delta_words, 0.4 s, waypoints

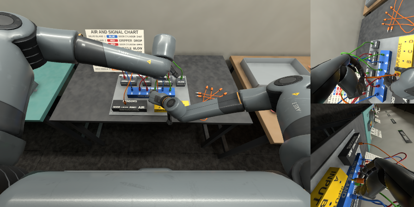R 15 590 422, 17 69 70, -96 -5 29, 24, tips 16 26 124, 25 67 124, 6 67 125, -14 67 121. L 3 430 455, -46 88 9, -50 -18 -84, 0, tips 18 -38 108, 24 -52 109, 6 -45 63, -14 -43 56. Base. Head 0 57. Camera 714, 0 84 54, 100 0 0

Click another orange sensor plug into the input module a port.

R left 2 up 1 near 5t500500500i500501500m500500500r500499500 L away 1 open 1t500494497i499505497m500500501r500500500 B500500500
